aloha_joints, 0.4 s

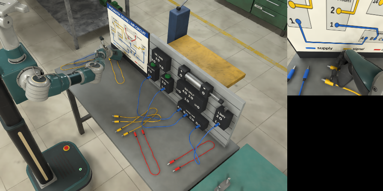R joints 67 -9 -94 44 31 -47 110, 695 207 11, 18 45 -88, 93 -37 0, 11, tips 17 29 106, 17 67 108, 6 43 74, -10 41 66, -21 39 60. Torso joints 680. Base. Camera -72 -1115 1277, 41 53 -74, 79 -61 0
[1.176, -0.150, -1.643, 0.769, 0.535, -0.822, 1.925, 0.11, 0.017, 0.029, 0.106, 0.017, 0.067, 0.108, 0.006, 0.043, 0.074, -0.010, 0.041, 0.066, -0.021, 0.039, 0.060, 0.680, 0.000, 0.000, 0.000]

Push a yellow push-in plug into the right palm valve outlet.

[1.162, -0.150, -1.647, 0.779, 0.516, -0.825, 1.942, 0.10, 0.017, 0.029, 0.106, 0.017, 0.066, 0.108, 0.006, 0.044, 0.074, -0.010, 0.040, 0.066, -0.021, 0.039, 0.060, 0.680, 0.000, 0.000, 0.000]
